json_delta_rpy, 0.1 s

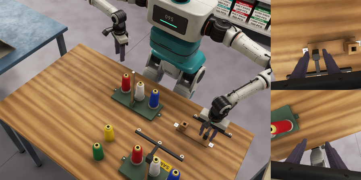R 300 -200 158, 0 0 -100, -44 -90 0, 60. L 382 436 56, -1 0 -100, 6 -100 0, 44. Base. Camera 1115 529 1144, -52 -38 -76, -62 78 3

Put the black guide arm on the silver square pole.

{}
